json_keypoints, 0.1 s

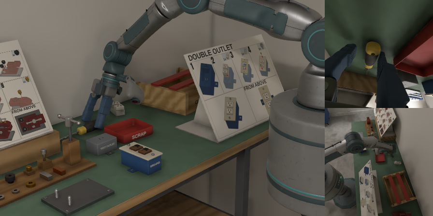R 692 320 883, -5 42 -91, -99 -11 0, 56. Base. Camera -756 1248 1555, 72 -60 -34, -65 -76 -1
{"arm": {"points": [697.7, 270.0, 992.2, 729.4, 324.3, 883.2, 653.9, 315.6, 883.4]}, "base": [0.0, 0.0, 0.000]}

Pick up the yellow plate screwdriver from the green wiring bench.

{"arm": {"points": [699.8, 271.4, 988.2, 731.6, 326.0, 879.3, 656.1, 317.2, 879.3]}, "base": [0.1, -0.2, 0.000]}
